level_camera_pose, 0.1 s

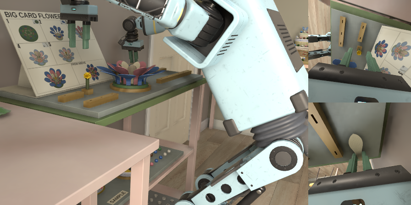R -96 237 1796, 11 97 24, -91 0 41, 16. L -232 94 1063, 0 100 0, -89 0 45, 42. Base. Camera 1085, 1 25 97, 100 -5 0
R476559699511597524409500541016 L442524516500600500411500545042 B500500500

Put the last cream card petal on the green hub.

R476556699511597524409500541013 L442523516
